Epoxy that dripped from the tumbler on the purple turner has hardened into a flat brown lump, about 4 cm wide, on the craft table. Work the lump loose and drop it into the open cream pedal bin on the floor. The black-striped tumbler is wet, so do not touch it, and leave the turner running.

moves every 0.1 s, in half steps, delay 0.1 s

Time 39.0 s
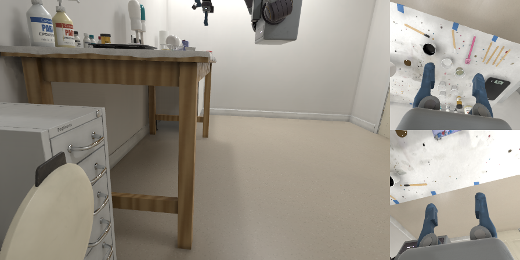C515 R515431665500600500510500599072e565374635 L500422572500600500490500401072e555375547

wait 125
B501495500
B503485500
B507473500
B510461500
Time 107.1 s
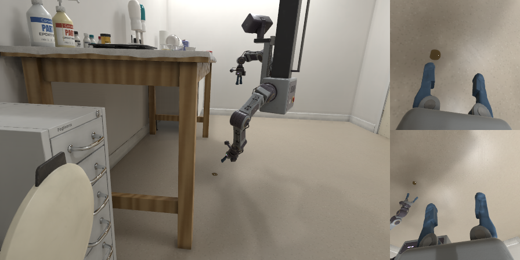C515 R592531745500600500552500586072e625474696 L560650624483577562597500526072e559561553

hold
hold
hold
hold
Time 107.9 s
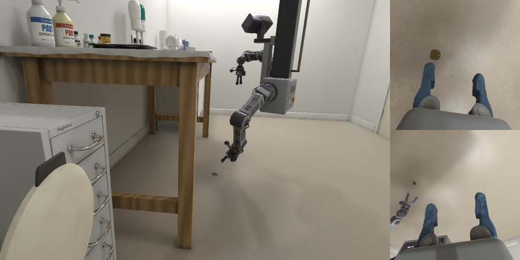C515 R592531745500600500552500586072e625474696 L560650624483577562597500526072e559561553

hold
hold
hold
hold
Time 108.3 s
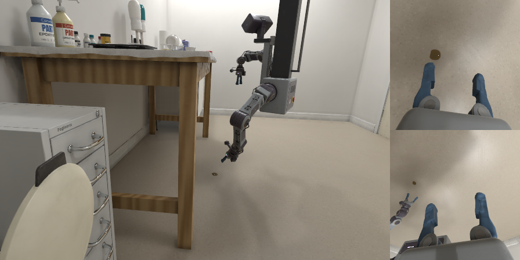C515 R592531745500600500552500586072e625474696 L560650624483577562597500526072e559561553

hold
hold
hold
hold
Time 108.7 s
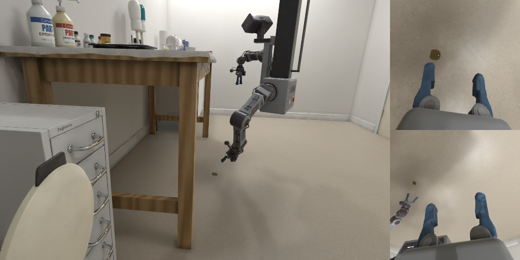C515 R592531745500600500552500586072e625474696 L560650624483577562597500526072e559561553

hold
hold
hold
hold
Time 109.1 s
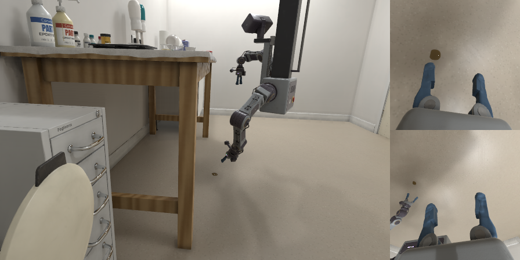C515 R592531745500600500552500586072e625474696 L560650624483577562597500526072e559561553

hold
hold
hold
hold
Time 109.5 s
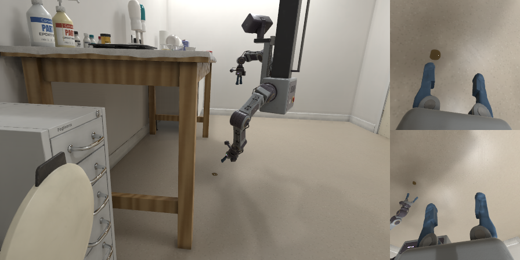C515 R592531745500600500552500586072e625474696 L560650624483577562597500526072e559561553

hold
B505506492
B514517475
B523529457
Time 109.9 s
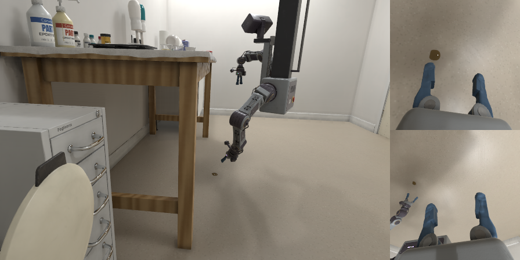C515 R593531745500600500553500585072e624474696 L559650625485577562597500524072e557561553

B528535448
B528535449
B521526461
B510513480
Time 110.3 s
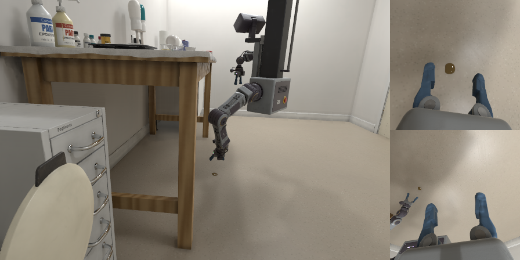C515 R589531744500600500565500576072e615474691 L537650630494577564600500509072e526561560

hold
hold
hold
hold
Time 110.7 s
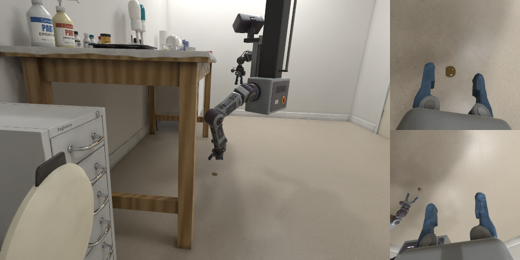C515 R592531744500600500566500575072e615474691 L540650631495577564600500509072e525561561

hold
hold
hold
hold
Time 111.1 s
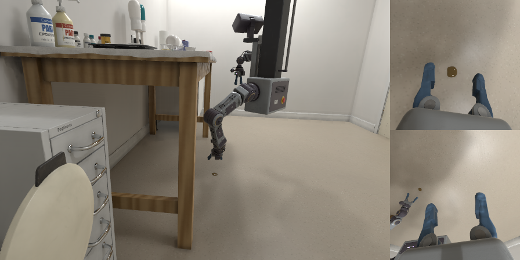C515 R591531744500600500566500575072e615474691 L539650631494577564600500509072e525561561

hold
hold
hold
hold
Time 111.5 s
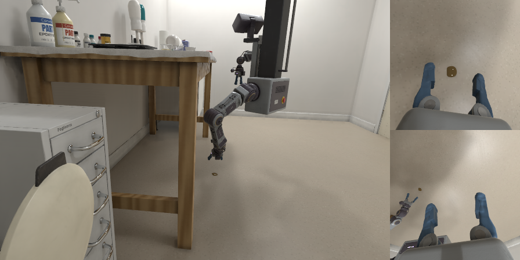C515 R591531744500600500566500575072e615474691 L538650631494577564600500509072e525561561

hold
hold
hold
hold
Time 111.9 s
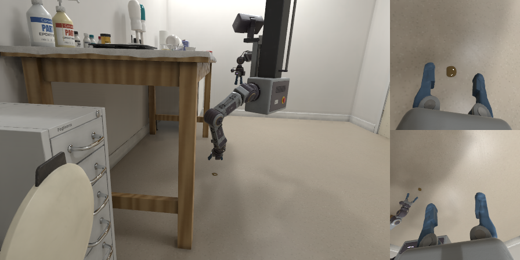C515 R591531744500600500566500575072e615474691 L539650631494577564600500509072e525561561

hold
hold
hold
hold
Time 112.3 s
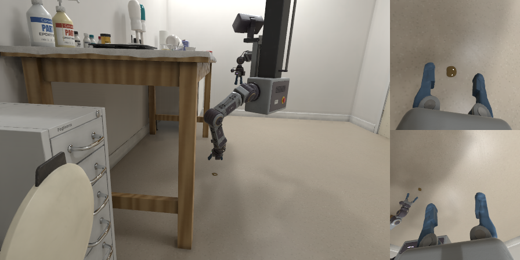C515 R591531744500600500566500575072e615474691 L539650631494577564600500509072e525561561

hold
hold
hold
hold
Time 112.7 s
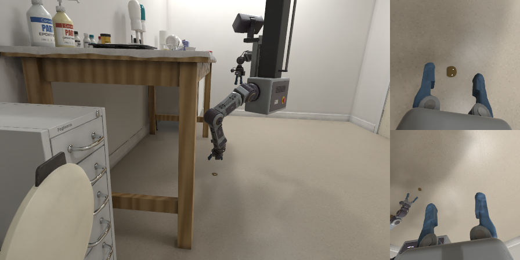C515 R591531744500600500566500575072e615474691 L539650631494577564600500509072e525561561

hold
hold
hold
hold
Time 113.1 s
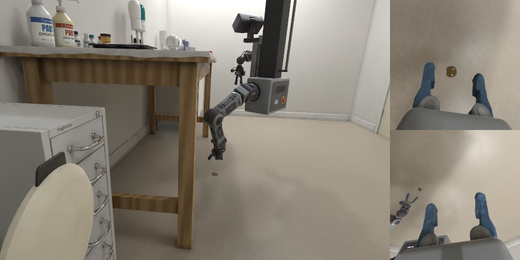C515 R591531744500600500566500575072e615474691 L539650631494577564600500509072e525561561

hold
hold
hold
hold
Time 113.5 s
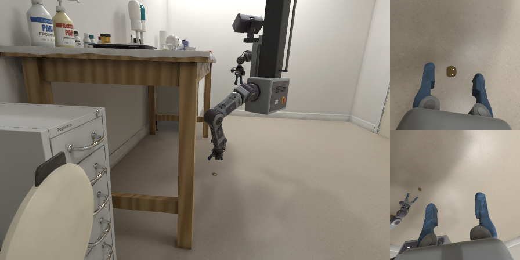C515 R591531744500600500566500575072e615474691 L539650631494577564600500509072e525561561

hold
hold
hold
hold
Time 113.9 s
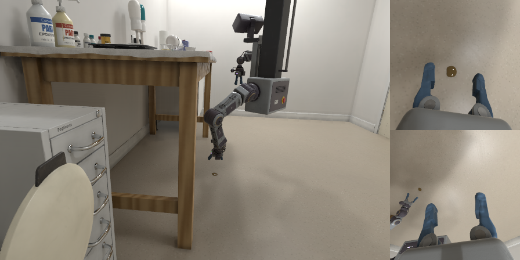C515 R591531744500600500566500575072e615474691 L539650631494577564600500509072e525561561

hold
hold
hold
hold
